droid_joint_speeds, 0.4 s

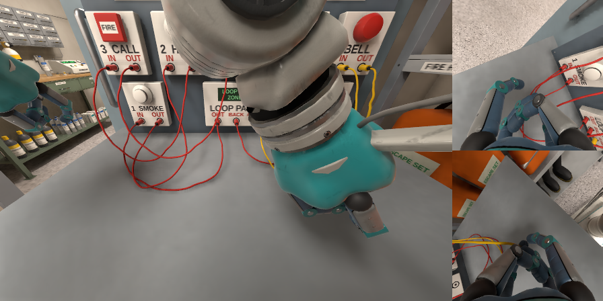R joints 112 16 -109 115 110 -85 19, 272 -137 105, 0 -63 -77, 1 77 -63, 0, tips 0 24 79, 7 0 123, 0 -6 96, -8 0 124. L joints 111 73 -126 137 44 -66 -57, 436 326 148, 59 23 -78, 72 29 63, 0, tips 0 -23 79, 17 0 124, 0 6 96, -17 0 124. Torso joints 471. Base. Head 0 32. Camera 166 0 246, 85 0 -53, 0 -100 0

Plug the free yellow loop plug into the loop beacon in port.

[-0.17, -0.08, -0.22, 0.08, -0.24, 0.19, 0.17, 1.00, 0.000, 0.000, 0.000, 0.000, 0.000, 0.000, 0.000, 0.000, 0.000, 0.000, 0.000, 0.000, -0.01, 0.00, 0.00, 0.00, -0.01, 0.00, 0.01, 1.00, 0.000, -0.002, 0.004, 0.000, 0.000, 0.000, 0.000, 0.000, 0.000, 0.000, 0.000, 0.000, 0.002, 0.000, 0.000, 0.000, 0.00, 0.00]
